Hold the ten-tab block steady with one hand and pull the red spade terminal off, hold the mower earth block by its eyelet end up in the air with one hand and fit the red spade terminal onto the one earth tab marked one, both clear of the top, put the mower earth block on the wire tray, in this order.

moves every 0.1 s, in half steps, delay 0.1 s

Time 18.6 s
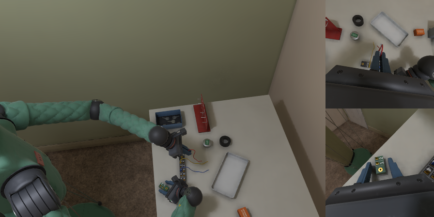C553 R468854395434558548558499581046e430831267 L505814420562579500501500400004e377811493

R497496500500500500460
hold
R499498499500500500474
hold
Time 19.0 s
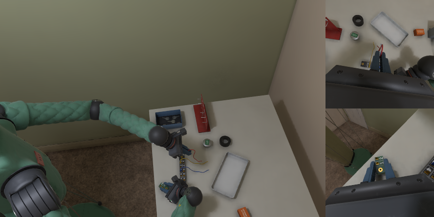C553 R468854395434558548558500581024e430831267 L505814420562579500501500400004e377811493

R497492500
R497464500 L500498494
R500430500500502500500e518492504 L503496489
R513410498500510500500e518488501 L504496484
R525412497500518500500e516486496 L505496483
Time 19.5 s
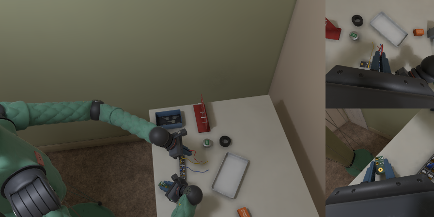C553 R468847395434558548559500581024e432830266 L505814419562579500501500400004e377811493

R540434494500528500500 L505496483
R549460492500534500500 L505496483
R555478492501538501500 L504496484e520486491
R554486494501538501500 L503496486e521476501
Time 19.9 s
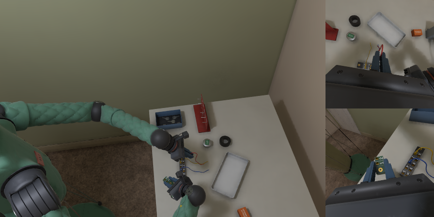C553 R477833394444558559573500569024e432827263 L507814415562579500501500400004e380811490

R552490492500538500500 L504496487500500500500e520472503
R554490491500538497500 L503496489e520474500
R556490488501540499500 L503496489e517482494
R558490489500540500500 L503496489
